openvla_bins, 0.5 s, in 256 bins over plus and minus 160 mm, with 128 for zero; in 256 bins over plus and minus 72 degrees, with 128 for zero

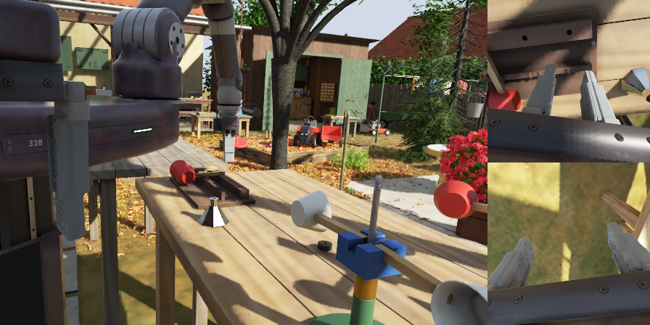R -152 39 205, -5 98 21, 77 -10 63, 94. L -46 -17 1112, -2 98 18, 13 19 -97, 34. Base. Camera 349, 5 -98 -21

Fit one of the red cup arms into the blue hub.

128 128 128 128 128 128 255 96 130 219 129 103 123 92 128 128 128
